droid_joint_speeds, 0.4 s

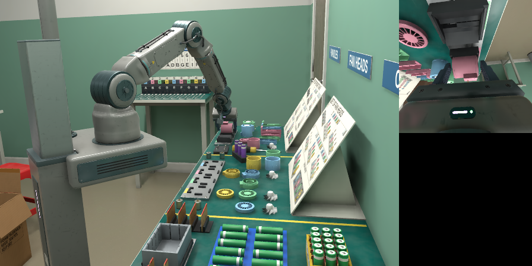R joints -15 59 5 85 74 13 81, 707 275 854, 42 42 -81, -71 71 0, 70. Torso joints 583. Base. Camera -368 -1159 1285, 52 82 -24, 84 -55 -4

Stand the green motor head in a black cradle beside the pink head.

[0.01, -0.41, -0.08, 0.36, -0.08, 0.10, 0.11, 0.36, 0.000, 0.000, 0.000, 0.000]
